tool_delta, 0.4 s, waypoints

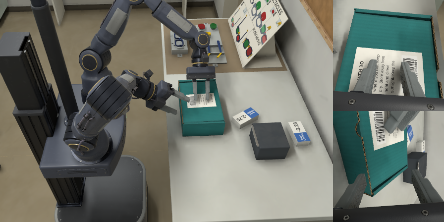R 47 900 874, 82 57 5, 57 -82 3, 70. L 135 935 953, 4 71 -71, -100 0 -5, 36. Base. Camera 1025, 0 73 68, 100 1 0

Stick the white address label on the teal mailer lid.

R442507490500500500499 L498500501 B500500500
